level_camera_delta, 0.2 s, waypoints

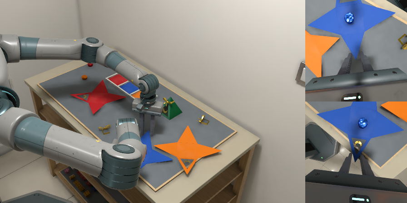R -72 1091 929, 2 100 5, 97 0 -25, 33. L -7 1091 1175, -1 100 -5, -97 0 25, 34. Base. Camera 1115, 1 61 79, 100 -2 0

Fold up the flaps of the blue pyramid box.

R500499500500500500504 L500499502500500500504 B500500500
